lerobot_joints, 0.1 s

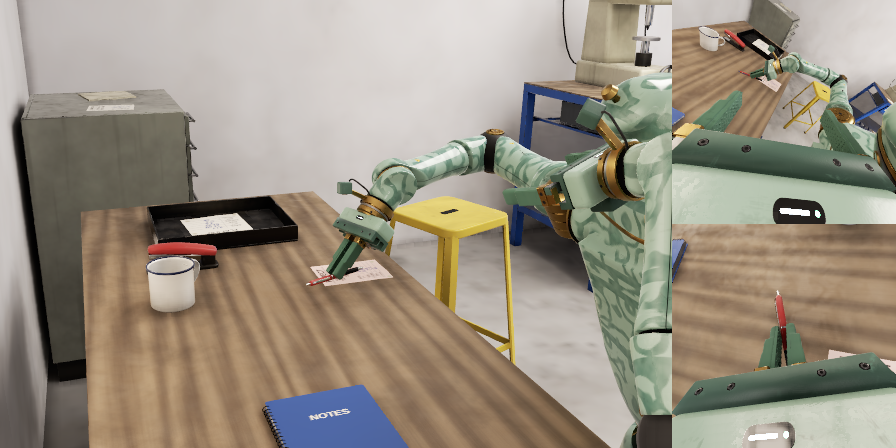R joints 84 100 -62 123 -103 47 -7, 564 -412 60, 66 25 -71, 35 -94 -1, 9. L joints 101 19 -26 135 -121 91 19, 405 -21 325, 13 -95 -29, -94 -21 28, 110. Torso joints 71. Camera 981 763 569, -32 -89 -32, -94 33 1
{"right_j1.pos": 84.0, "right_j2.pos": 100.1, "right_j3.pos": -61.6, "right_j4.pos": 122.8, "right_j5.pos": -102.5, "right_j6.pos": 47.3, "right_j7.pos": -7.0, "right_grip.pos": 8, "left_j1.pos": 101.1, "left_j2.pos": 18.8, "left_j3.pos": -26.5, "left_j4.pos": 135.5, "left_j5.pos": -121.0, "left_j6.pos": 91.4, "left_j7.pos": 18.9, "left_grip.pos": 100, "t1.pos": 71.3}

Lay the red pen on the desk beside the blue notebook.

{"right_j1.pos": 84.0, "right_j2.pos": 100.0, "right_j3.pos": -61.5, "right_j4.pos": 122.9, "right_j5.pos": -102.7, "right_j6.pos": 47.4, "right_j7.pos": -6.9, "right_grip.pos": 0, "left_j1.pos": 101.1, "left_j2.pos": 18.8, "left_j3.pos": -26.5, "left_j4.pos": 135.5, "left_j5.pos": -120.9, "left_j6.pos": 91.4, "left_j7.pos": 18.9, "left_grip.pos": 100, "t1.pos": 71.3}
